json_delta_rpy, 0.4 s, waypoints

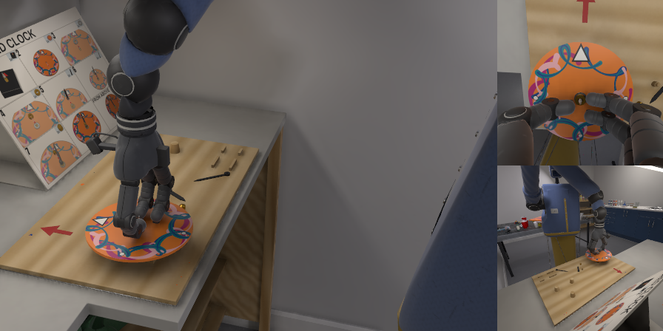R 595 236 63, -1 0 -100, 45 -89 0, 15, tips 0 -19 158, 15 18 160, -15 18 160. Base. Camera -61 734 631, 57 -66 -49, -75 -67 3

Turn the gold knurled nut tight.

{"arm": {"position": {"x": 5.3, "y": -4.0, "z": -0.3}, "rotation": {"roll": 0.1, "pitch": 0.1, "yaw": 47.0}, "grip": 0.09, "thumb": {"thumb_x": 0.0, "thumb_y": 1.0, "thumb_z": 1.0}, "index": {"index_x": 0.0, "index_y": 0.1, "index_z": -0.1}, "middle": {"middle_x": 0.0, "middle_y": -0.8, "middle_z": -0.5}}, "base": {"forward": 0.0, "left": 0.1, "turn_left": 0.0}}
